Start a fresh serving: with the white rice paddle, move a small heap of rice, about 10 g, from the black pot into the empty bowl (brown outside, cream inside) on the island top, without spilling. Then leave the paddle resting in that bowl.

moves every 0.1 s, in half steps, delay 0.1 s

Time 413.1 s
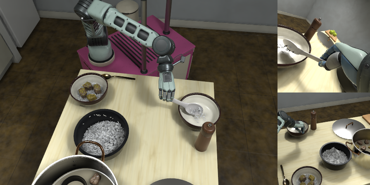C552 R527701395503598483504483402000t513532604i517545604m503543605r490540601l477542592e440656494

R501498502511506500500
hold
hold
hold
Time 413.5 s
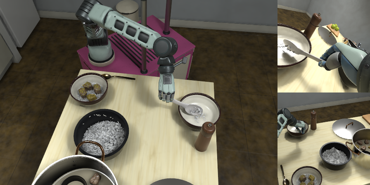C552 R527702395503600492499492400000t513532604i517544604m503543605r490540601l477542592e442659491

hold
hold
R498496501
hold
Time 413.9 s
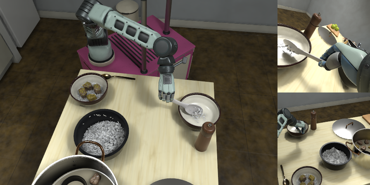C552 R527702395503600492499492400000t513532604i517544604m503543605r490540601l477542592e442659491

hold
hold
hold
hold
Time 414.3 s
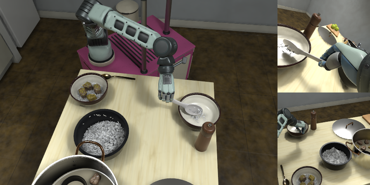C552 R527701395503600491499492400000t513532604i517544604m503543605r490540601l477542592e442659491

hold
Rt503533481i499480489r501494497
hold
hold
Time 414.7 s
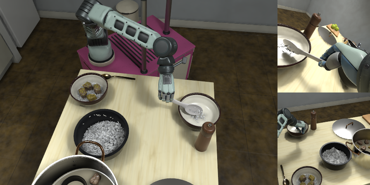C552 R527701395503600492499492400000t513532604i517544604m503543605r490540601l477542592e442659491

hold
hold
hold
hold
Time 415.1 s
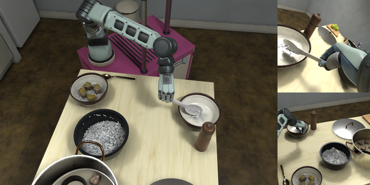C552 R527701395503600492499492400000t513532604i518544604m503543605r489540601l477542592e442659491

hold
hold
hold
hold
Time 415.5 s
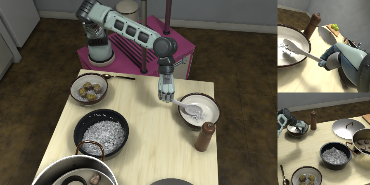C552 R527701395503600492499492400000t513532604i518544604m503543605r489540601l477542592e442659491

hold
hold
hold
hold
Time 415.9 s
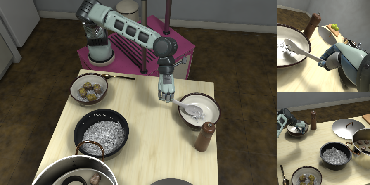C552 R527701395503600492499492400000t513532604i518545605m503543605r489540601l477542592e442659491

hold
R503500503491494500500
R505500502482490499500
R506500499476488500500
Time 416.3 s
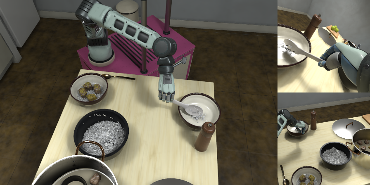C552 R527702395503599489501489401000t513532604i518545605m503543605r489540601l477542592e441658492

R508502499471486499500
R509502500469484498500
R506502499469482498500
R506502499470482500500
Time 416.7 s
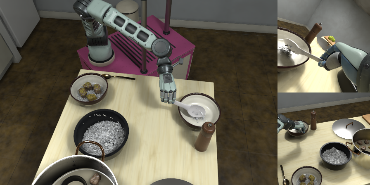C552 R529702393506594467513466407000t513532604i518545605m503543605r489539601l477542592e439654497

R506504499471484499500
R508506503471486498500
R506508504471486499500
R506508504473486499500
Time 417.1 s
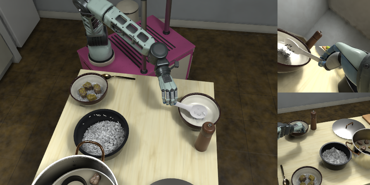C552 R530704392512584448523447419000t513532604i518545605m503543605r489539601l477542592e439651502

R505510502473488499500
R505510502471490499500
R506508504471488499500
R506508504473488499500
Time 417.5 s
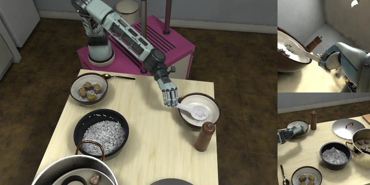C552 R532706392517572433530431434000t513532604i518545605m503543605r489539601l477542592e437651501

R503510503473488499500
R506510504471488499500
R503508503473490499500
R506508504478490499500
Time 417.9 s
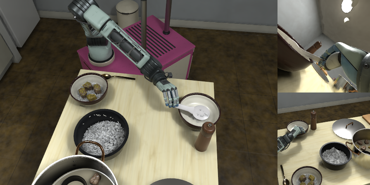C552 R533708392524557421535419452000t514532604i518545605m503543605r489539601l477542592e433655495

R503506503482492499500
R501502502489496500500
R501498502496498500500
R501498502
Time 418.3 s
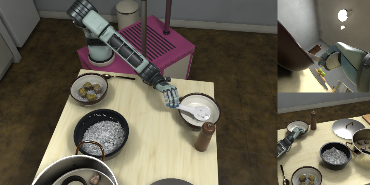C552 R534709392528548417537415463000t514532604i518546605m503543605r489539601l477542592e432658490

hold
Rt500532481i498477487r501496498
hold
hold
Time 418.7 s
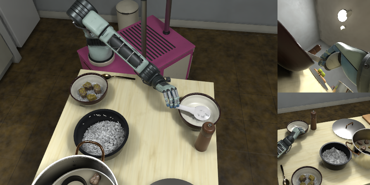C552 R534709392529548417537415463000t514533604i518546605m503543605r489540601l477542592e432658490

hold
hold
hold
hold
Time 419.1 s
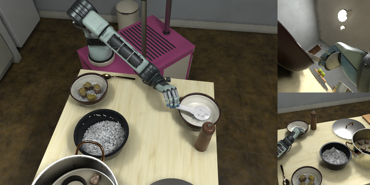C552 R534709392529548417537415463000t514533604i518546605m503543605r489540601l477542592e432658490

hold
hold
hold
hold
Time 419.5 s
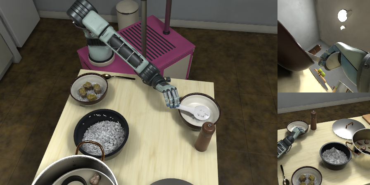C552 R534709392529548417537415463000t514533603i518546605m503543605r489540601l477542592e432658490

hold
hold
hold
hold
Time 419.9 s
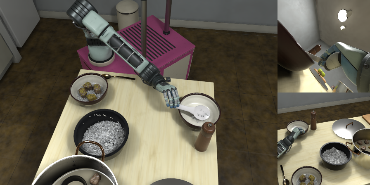C552 R534709392529548417537415463000t514533603i518546605m503543605r489540601l477542592e432658490

hold
hold
hold
hold
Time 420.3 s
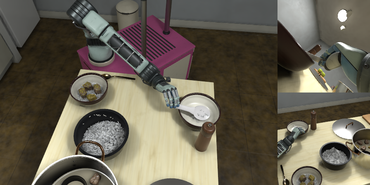C552 R534709392529548417537415463000t513533603i518546605m503543605r489540601l477542592e432658490

hold
hold
hold
hold
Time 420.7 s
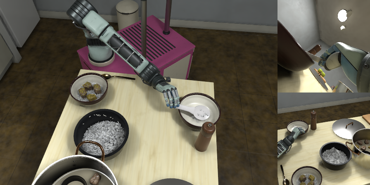C552 R534709392529548417537415463000t513533603i518546605m503543605r489540602l477542592e432658490

Rt500532482r502494497
hold
hold
hold
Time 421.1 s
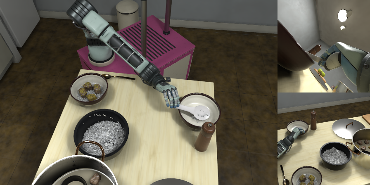C552 R534709392529548417537415463000t513533604i518546605m503543605r490540602l477542592e432658490

hold
hold
hold
hold
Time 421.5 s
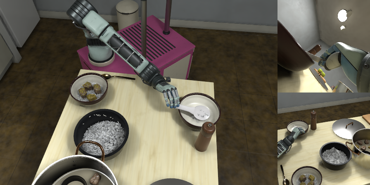C552 R534709392529548417537415463000t513533604i518546605m503543605r490540602l477542592e432658490

hold
hold
hold
hold
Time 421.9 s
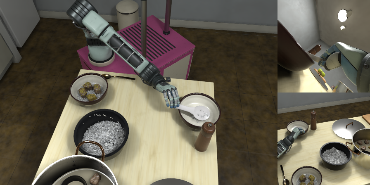C552 R534709392529548417537415463000t513533604i518546605m503543605r490540602l477542592e432658490

hold
hold
hold
hold
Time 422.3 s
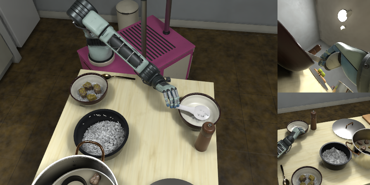C552 R534709392529548417537415463000t513533604i518546605m503543605r490540602l477542592e432658490

hold
hold
hold
hold
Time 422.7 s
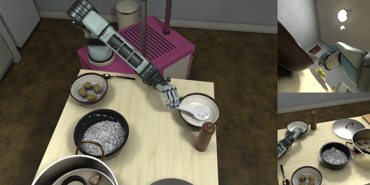C552 R534709392529548417537415463000t513533604i518546605m503543605r490540602l477542592e432658490

hold
hold
hold
hold
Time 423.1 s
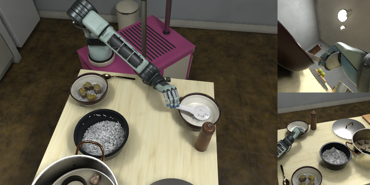C552 R534709392529548417537415463000t513533604i518546605m503543605r490540602l477542592e432658490

hold
hold
hold
hold
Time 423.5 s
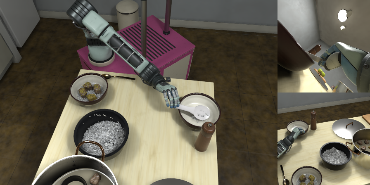C552 R534709392529548417537415463000t513533604i518546605m503543605r490540602l477542592e432658490

hold
hold
hold
hold
hold
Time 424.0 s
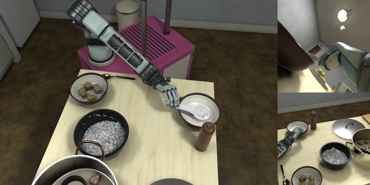C552 R534709392529548417537415463000t513533604i518546605m503543605r490540602l477542592e432658490

Rt499532482i498476486r501495497
Rt498522490i499484492m500495498r501497498
R501498502501500502500t499505498i500496498m500499499r500499500
R501498502500500504500t500499500i501501500m500501500r500501500l500501500
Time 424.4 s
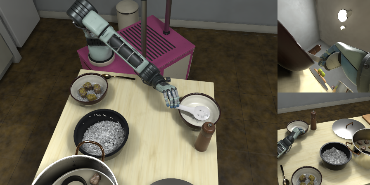C552 R534709392529548417537415463000t513533604i518546605m503543605r490540602l477542592e432658490

R501498502500500504500t500497500i502502500m500502500r500502500l500503500
R501500502500500504500t500496500i501502500m500503500r500504500l499504500
Rt499495500i500504500m500507500r500507500l500507500
Rt499486500i500513499m500514500r500519500l500517500
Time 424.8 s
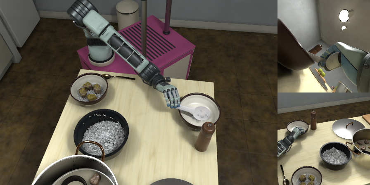C552 R534709392527549417539416463005t514529604i518550606m503546605r490542602l476544592e432658491

Rt499477500i500519499m500518500r500522500l501522500
R498496505t499483500m500516500l500517500
R497494512t500492500i500508500r500510500l501511499
R494490522i500501500
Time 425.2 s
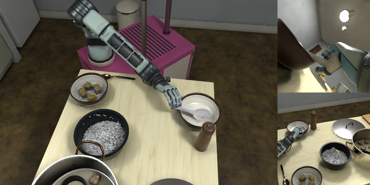C552 R534709392527549417540416463041t513511604i518567605m503563606r490564602l477565593e432657491

R492486527t500502501
R491484530r500501500
R490484533t500501500
R488476533
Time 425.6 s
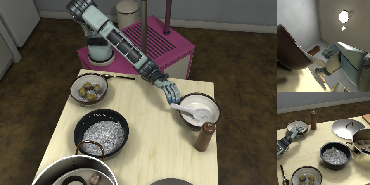C552 R532707397527549417540416463044t513511605i518568605m503567606r490567602l477569592e431654496

R487464534e487474541
R487450536
R484436538
R484428538
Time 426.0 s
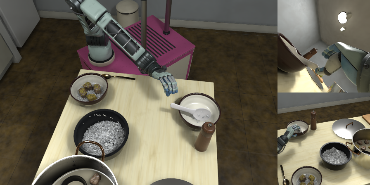C552 R529700404527549417539416463044t513511604i518568605m503567606r490568602l477569592e429648505

R484424538
R483428536
R485440531
R491454524
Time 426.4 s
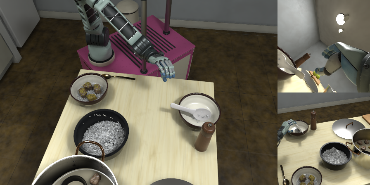C552 R526686411527549417539416463044t513511604i518568605m503567606r490568602l477569592e428640523

R496476511
hold
hold
hold
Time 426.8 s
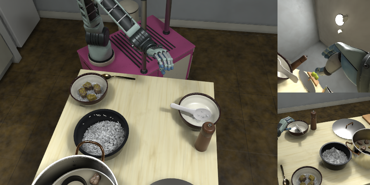C552 R524678414527549417539416463044t513511604i518568605m503567606r490568602l477569592e429637530

hold
hold
hold
hold
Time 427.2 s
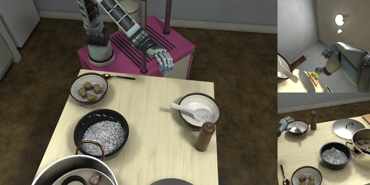C552 R524678414527549417539416463044t513511604i518568605m503567606r490568602l477569592e429637530

hold
hold
hold
hold
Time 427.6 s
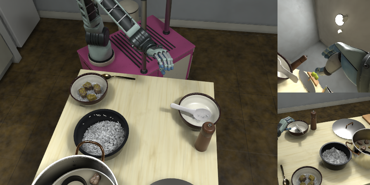C552 R524678414527549417539416463044t513511604i518568605m503567606r490568602l477569592e429637530

hold
hold
hold
hold
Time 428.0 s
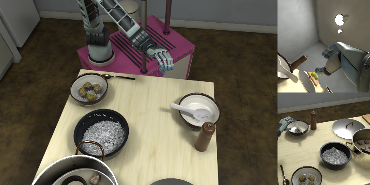C552 R524678414527549417539416463044t513511604i518568605m503567606r490568602l477569592e429637530

hold
hold
hold
hold
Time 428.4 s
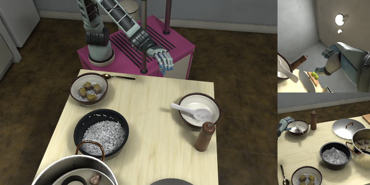C552 R524678414527549417539416463044t513511604i518568605m503567606r490568602l477569592e429637530

hold
hold
hold
hold
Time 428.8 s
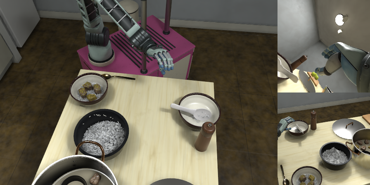C552 R524678414527549417539416463044t513511604i518568605m503567606r490568602l477569592e429637530

hold
hold
hold
hold
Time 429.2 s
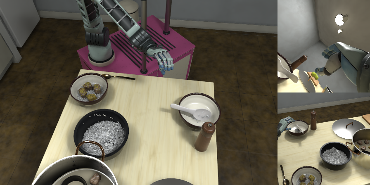C552 R524678414527549417539416463044t513511604i518568605m503567606r490568602l477569592e429637530

hold
hold
hold
hold
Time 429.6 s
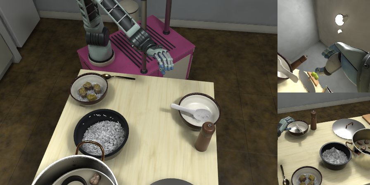C552 R524678414527549417539416463044t513511604i518568605m503567606r490568602l477569592e429637530

hold
hold
hold
hold
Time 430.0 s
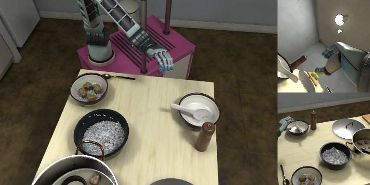C552 R524678414527549417539416463044t513511604i518568605m503567606r490568602l477569592e429637530

hold
hold
hold
hold
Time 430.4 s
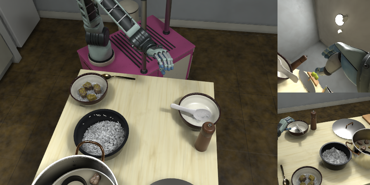C552 R524678414527549417539416463044t513511604i518568605m503567606r490568602l477569592e429637530

hold
hold
hold
hold
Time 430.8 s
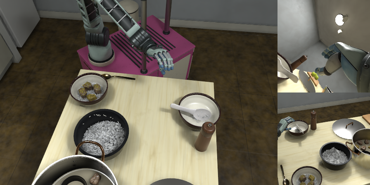C552 R524678414527549417539416463044t513511604i518568605m503567606r490568602l477569592e429637530

hold
hold
hold
hold
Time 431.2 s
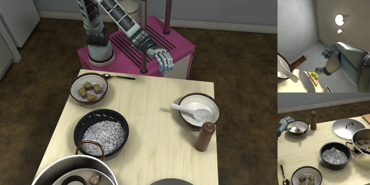C552 R524678414527549417539416463044t513511604i518568605m503567606r490568602l477569592e429637530

hold
hold
hold
hold
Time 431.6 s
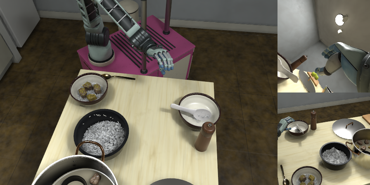C552 R524678414527549417539416463044t513511604i518568605m503567606r490568602l477569592e429637530

hold
hold
hold
hold
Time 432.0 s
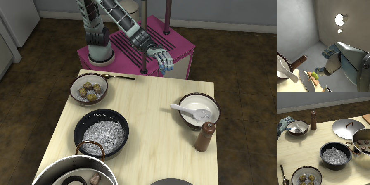C552 R524678414527549417539416463044t513511604i518568605m503567606r490568602l477569592e429637530

hold
hold
hold
hold
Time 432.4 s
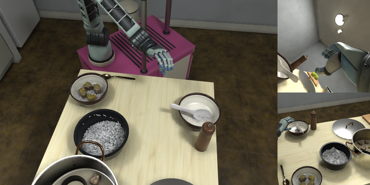C552 R524678414527549417539416463044t513511604i518568605m503567606r490568602l477569592e429637530

hold
hold
hold
hold
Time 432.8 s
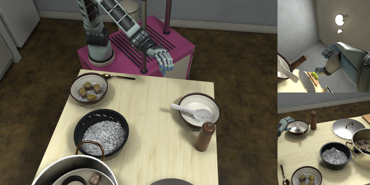C552 R524678414527549417539416463044t513511604i518568605m503567606r490568602l477569592e429637530

hold
hold
hold
hold
